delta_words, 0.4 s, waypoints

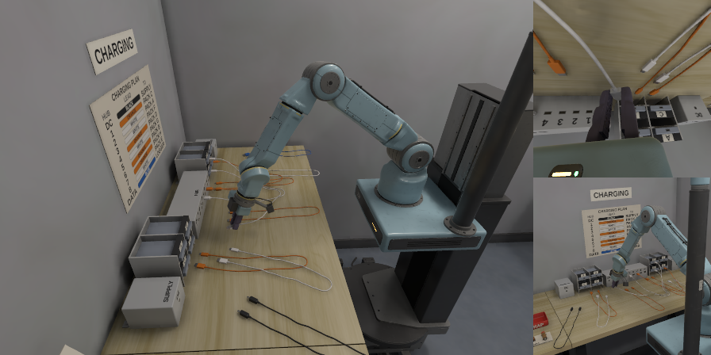R -112 642 726, -35 93 -15, 39 0 -92, 14. Base. Camera 707, -1 54 84, 100 2 0

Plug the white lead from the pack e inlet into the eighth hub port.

R left 16 up 24 away 72 cw 6 close 14 B500500500
